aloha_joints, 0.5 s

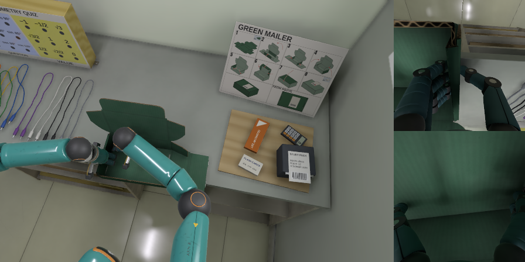R joints 86 17 -63 68 63 -86 -25, 543 51 841, 16 3 -99, -1 100 2, 126, tips 0 -99 128, 12 97 132, -12 97 132. L joints 77 56 -65 110 68 -85 -17, 482 160 861, 20 1 -98, -5 100 0, 3, tips 0 7 143, 12 -14 146, -12 -13 144. Torso joints 460. Base. Camera 229 -231 1855, 41 7 -91, 23 -97 3
[1.341, 0.978, -1.137, 1.922, 1.182, -1.476, -0.297, 0.03, 0.000, 0.007, 0.143, 0.012, -0.014, 0.146, -0.012, -0.013, 0.144, 1.505, 0.300, -1.108, 1.190, 1.095, -1.508, -0.435, 1.00, 0.000, -0.099, 0.128, 0.012, 0.097, 0.132, -0.012, 0.097, 0.132, 0.460, 0.000, 0.000, 0.000]

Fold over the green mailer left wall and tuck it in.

[1.344, 0.980, -1.137, 1.926, 1.181, -1.477, -0.297, 0.00, 0.000, -0.012, 0.133, 0.012, 0.004, 0.138, -0.012, 0.004, 0.136, 1.523, 0.297, -1.133, 1.181, 1.117, -1.490, -0.426, 1.00, 0.000, -0.097, 0.131, 0.012, 0.100, 0.130, -0.012, 0.098, 0.132, 0.459, 0.000, 0.000, 0.000]
